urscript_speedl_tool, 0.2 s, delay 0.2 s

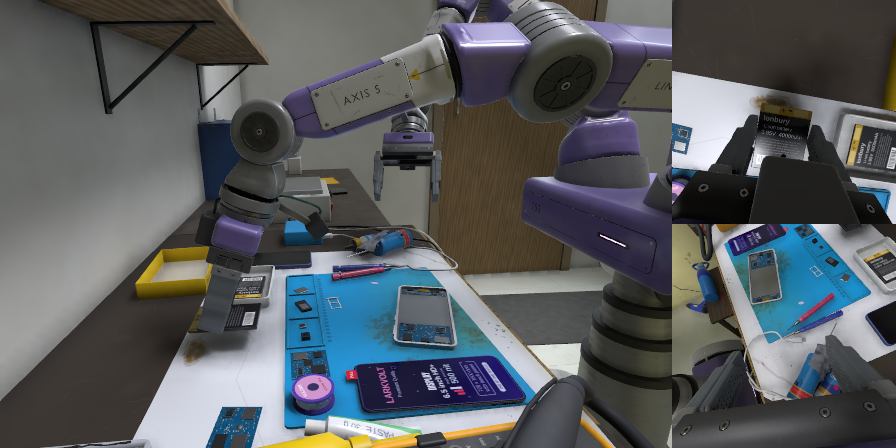R 126 159 750, -13 74 -66, -98 0 19, 94. L -151 237 463, -34 94 -3, -8 0 100, 61. Camera 284, -1 28 96, 100 2 0

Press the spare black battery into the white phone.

speedl(in_tool([0.000, 0.000, 0.000, 0.00, 0.00, 0.00]), a=5) # right
rq_move(0) # right
speedl(in_tool([-0.108, 0.019, -0.116, 0.19, -0.02, -0.54]), a=5) # left
rq_move(116) # left
